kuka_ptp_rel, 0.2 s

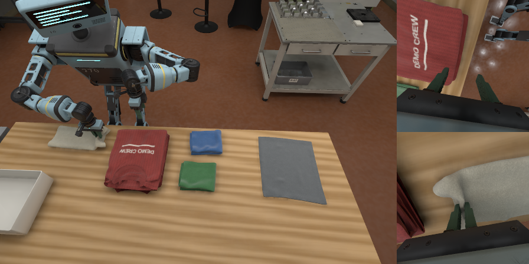R joints 104 7 -89 90 -103 90 -97, 455 37 37, 0 -1 -100, 0 -100 1, 10. L joints 107 67 -67 129 95 -103 -29, 389 301 182, 0 0 -100, -100 0 0, 65. Torso joints 401. Base. Camera 1098 635 981, -59 -3 -81, -4 100 -1

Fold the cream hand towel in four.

R: PTP_REL {A1 1.13, A2 2.33, A3 1.51, A4 2.90, A5 1.43, A6 0.72, A7 0.26}
R: GRIP(5.8)
